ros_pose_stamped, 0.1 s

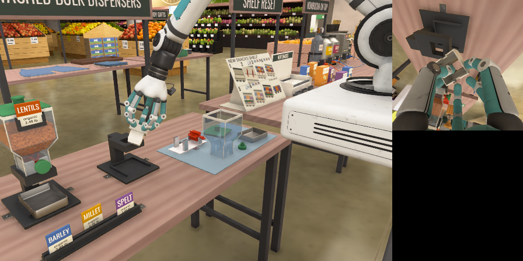R 625 229 191, 17 35 -92, -73 67 12, 35, tips 0 -22 147, 33 -12 148, 16 21 147, -16 22 147, -33 -12 148. Base. Camera -86 694 480, 66 -66 -36, -71 -71 -1
pose: {position: {x: 0.6245, y: 0.2295, z: 0.1909}, orientation: {x: -0.385, y: 0.901, z: 0.131, w: 0.149}}
gripper: {position: 0.0346}
thumb: {thumb_x: 0.0000, thumb_y: -0.0223, thumb_z: 0.1468}
index: {index_x: 0.0332, index_y: -0.0119, index_z: 0.1484}
middle: {middle_x: 0.0159, middle_y: 0.0214, middle_z: 0.1470}
ring: {ring_x: -0.0157, ring_y: 0.0219, ring_z: 0.1467}
little: {little_x: -0.0333, little_y: -0.0122, little_z: 0.1484}
base: {forward: 0.0000, left: 0.0000, turn_left: 0.000}

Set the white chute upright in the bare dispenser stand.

pose: {position: {x: 0.6323, y: 0.2296, z: 0.2015}, orientation: {x: -0.447, y: 0.876, z: 0.085, w: 0.160}}
gripper: {position: 0.0342}
thumb: {thumb_x: 0.0000, thumb_y: -0.0222, thumb_z: 0.1468}
index: {index_x: 0.0183, index_y: -0.0109, index_z: 0.1433}
middle: {middle_x: 0.0159, middle_y: 0.0213, middle_z: 0.1471}
ring: {ring_x: -0.0153, ring_y: 0.0209, ring_z: 0.1470}
little: {little_x: -0.0185, little_y: -0.0111, little_z: 0.1433}
